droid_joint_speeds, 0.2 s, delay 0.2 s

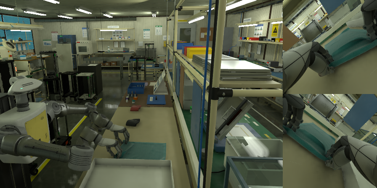R joints 80 23 -92 120 23 -104 117, 567 80 822, 33 -1 -94, 94 -4 33, 10, tips 16 35 134, 25 59 136, 7 63 136, -11 63 131. L joints 34 68 -53 136 11 -70 78, 588 254 822, 33 -2 -94, -94 5 -33, 13, tips 16 -33 134, 25 -62 136, 6 -62 136, -11 -62 131. Torso joints 573. Base. Camera 817 -1100 1560, -7 96 -27, 100 7 -1

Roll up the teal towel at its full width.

[0.00, -0.04, -0.18, -0.04, -0.33, -0.08, 0.07, 1.00, -0.003, -0.017, 0.001, 0.000, -0.014, -0.002, 0.001, -0.022, 0.000, 0.000, -0.014, 0.001, -0.17, -0.08, 0.02, -0.06, -0.46, 0.10, 0.06, 1.00, 0.003, -0.018, -0.004, 0.001, 0.017, -0.003, 0.000, 0.017, -0.001, 0.000, 0.015, 0.000, 0.000, 0.000, 0.000, 0.00]
